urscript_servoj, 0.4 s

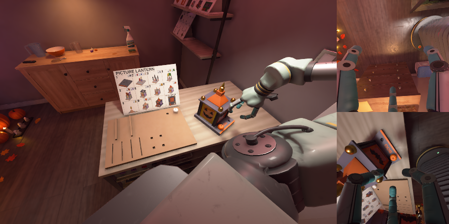R joints 52 129 -77 123 -95 58 46, 184 -584 216, 24 -4 -97, -36 92 -13, 48, tips 0 -32 147, 28 16 147, -28 16 146. L joints 55 94 -41 116 -126 127 -112, 307 502 277, 0 0 -100, 0 -100 0, 142, tips 0 82 147, 71 -41 147, -71 -41 147. Torso joints 406. Base. Head -40 46. Camera 82 -52 643, 53 -45 -72, -65 -76 0
servoj([0.9137, 2.2552, -1.3404, 2.1397, -1.6559, 1.0061, 0.8098]) # right
rq_move(170) # right
set_thumb([0.000, -0.032, 0.147]) # right
set_index([0.028, 0.016, 0.147]) # right
set_middle([-0.028, 0.016, 0.146]) # right
servoj([0.9556, 1.6488, -0.7126, 2.0202, -2.2054, 2.2135, -1.9496]) # left
rq_move(0) # left
set_thumb([0.000, 0.082, 0.147]) # left
set_index([0.071, -0.041, 0.147]) # left
set_middle([-0.071, -0.041, 0.147]) # left
set_torso([0.406])
set_base([0.000, 0.000, 0.0000])
set_head([-0.7011, 0.7996])

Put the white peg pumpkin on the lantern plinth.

servoj([0.7207, 2.0255, -0.9850, 2.1305, -1.8170, 1.1671, 1.1745]) # right
rq_move(169) # right
set_middle([-0.027, 0.015, 0.146]) # right
set_base([0.000, 0.000, -0.0002])
